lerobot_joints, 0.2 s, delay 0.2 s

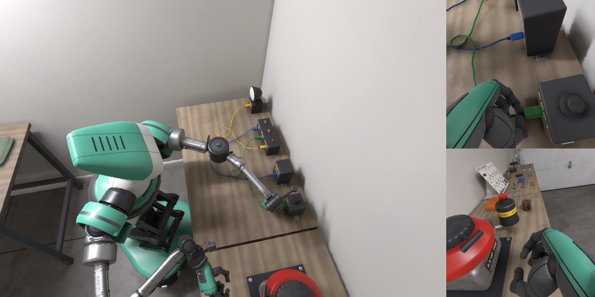R joints 97 64 -76 129 -144 100 -33, 569 -250 173, 69 19 -70, 26 -97 0, 7, tips 18 31 106, 18 63 108, 6 44 74, -10 40 66, -22 39 60. L joints 104 9 -98 44 -104 95 -4, 702 150 27, 51 -6 -86, 60 -69 40, 0, tips 16 -39 105, 19 -53 108, 6 -46 62, -10 -44 55, -22 -42 50. Torso joints 157. Base. Camera 591 -377 1185, -18 55 -81, 95 30 0
{"right_j1.pos": 97.1, "right_j2.pos": 63.7, "right_j3.pos": -76.2, "right_j4.pos": 128.8, "right_j5.pos": -143.9, "right_j6.pos": 99.8, "right_j7.pos": -33.4, "right_grip.pos": 8, "right_thumb_x.pos": 17.8, "right_thumb_y.pos": 30.9, "right_thumb_z.pos": 106.2, "right_index_x.pos": 18.2, "right_index_y.pos": 62.9, "right_index_z.pos": 107.7, "right_middle_x.pos": 6.1, "right_middle_y.pos": 43.6, "right_middle_z.pos": 74.1, "right_ring_x.pos": -10.1, "right_ring_y.pos": 40.2, "right_ring_z.pos": 66.2, "right_little_x.pos": -21.6, "right_little_y.pos": 39.2, "right_little_z.pos": 59.9, "left_j1.pos": 103.7, "left_j2.pos": 9.2, "left_j3.pos": -97.5, "left_j4.pos": 44.0, "left_j5.pos": -104.1, "left_j6.pos": 95.2, "left_j7.pos": -4.2, "left_grip.pos": 0, "left_thumb_x.pos": 16.1, "left_thumb_y.pos": -38.8, "left_thumb_z.pos": 105.3, "left_index_x.pos": 19.2, "left_index_y.pos": -53.1, "left_index_z.pos": 107.7, "left_middle_x.pos": 6.5, "left_middle_y.pos": -45.8, "left_middle_z.pos": 61.6, "left_ring_x.pos": -9.9, "left_ring_y.pos": -43.9, "left_ring_z.pos": 54.8, "left_little_x.pos": -22.1, "left_little_y.pos": -42.4, "left_little_z.pos": 50.0, "t1.pos": 157.1, "forward.pos": 0.0, "left.pos": 0.0, "turn_left.pos": 0.0}

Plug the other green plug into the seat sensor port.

{"right_j1.pos": 97.1, "right_j2.pos": 63.6, "right_j3.pos": -76.2, "right_j4.pos": 128.8, "right_j5.pos": -143.9, "right_j6.pos": 99.8, "right_j7.pos": -33.4, "right_grip.pos": 8, "right_thumb_x.pos": 17.7, "right_thumb_y.pos": 30.7, "right_thumb_z.pos": 106.5, "right_index_x.pos": 18.2, "right_index_y.pos": 63.0, "right_index_z.pos": 107.7, "right_middle_x.pos": 6.0, "right_middle_y.pos": 43.7, "right_middle_z.pos": 73.8, "right_ring_x.pos": -10.2, "right_ring_y.pos": 40.2, "right_ring_z.pos": 66.4, "right_little_x.pos": -21.2, "right_little_y.pos": 38.4, "right_little_z.pos": 59.4, "left_j1.pos": 103.7, "left_j2.pos": 9.2, "left_j3.pos": -97.5, "left_j4.pos": 44.1, "left_j5.pos": -104.1, "left_j6.pos": 95.2, "left_j7.pos": -4.1, "left_grip.pos": 20, "left_thumb_x.pos": 17.5, "left_thumb_y.pos": -21.8, "left_thumb_z.pos": 106.6, "left_index_x.pos": 16.7, "left_index_y.pos": -72.7, "left_index_z.pos": 107.0, "left_middle_x.pos": 6.5, "left_middle_y.pos": -43.5, "left_middle_z.pos": 73.2, "left_ring_x.pos": -9.8, "left_ring_y.pos": -40.1, "left_ring_z.pos": 65.6, "left_little_x.pos": -21.4, "left_little_y.pos": -39.9, "left_little_z.pos": 56.1, "t1.pos": 157.1, "forward.pos": 0.0, "left.pos": 0.0, "turn_left.pos": 0.0}
